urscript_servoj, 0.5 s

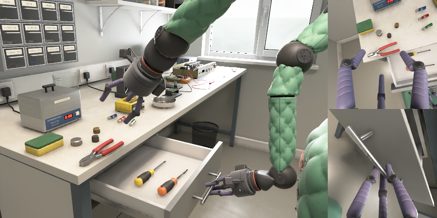R joints -30 46 84 60 39 -71 75, 436 50 23, 86 -1 -50, 50 0 86, 19. L joints 8 13 24 96 114 -9 57, 652 268 346, 66 -3 -75, 12 -98 14, 87. Torso joints 178. Camera 229 801 559, 45 -84 -31, -88 -48 2
servoj([-0.5291, 0.8073, 1.4730, 1.0556, 0.6745, -1.2327, 1.3113]) # right
rq_move(207) # right
servoj([0.1324, 0.2189, 0.4151, 1.6803, 1.9956, -0.1540, 0.9929]) # left
rq_move(37) # left
set_torso([0.178])

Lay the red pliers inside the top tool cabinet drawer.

servoj([-0.5342, 0.8126, 1.4732, 1.0512, 0.6752, -1.2365, 1.3131]) # right
rq_move(255) # right
servoj([-0.0320, 0.4728, 0.4401, 1.3262, 2.0507, -0.6714, 1.1741]) # left
